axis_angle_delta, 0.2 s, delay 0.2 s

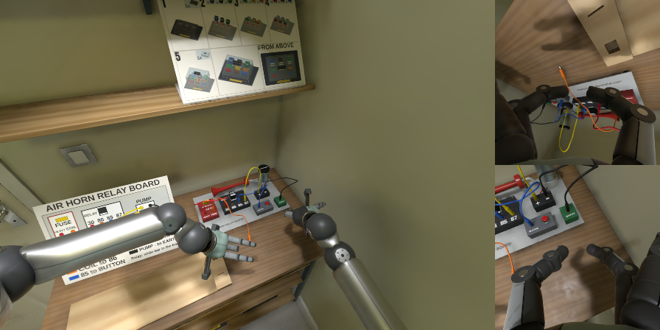R 578 -291 155, 74 -10 -67, -13 -99 1, 24, tips 0 -21 145, 23 101 131, 0 20 147, -23 102 129. L 502 -2 121, 32 -30 -90, 44 89 -14, 21, tips 0 21 129, 23 -103 129, 0 -18 130, -23 -102 129. Base. Camera 138 -16 792, 75 -14 -64, -18 -98 0

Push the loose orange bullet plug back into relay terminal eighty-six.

right position: 0.0 0.0 0.0; rotation: -0.91 -0.18 0.37 0.1; gripper: 2.4; thumb: 0.0 -0.1 0.0; index: 0.0 0.3 -0.3; middle: 0.0 0.0 0.0; ring: 0.0 0.1 -0.1
left position: 2.3 -6.3 -2.1; rotation: 0.26 0.42 0.87 17.4; gripper: 2.1; thumb: 0.0 0.0 0.0; index: 0.0 0.1 0.1; middle: 0.0 0.0 0.0; ring: 0.0 -0.1 0.0
base: 0.0 0.0 0.0
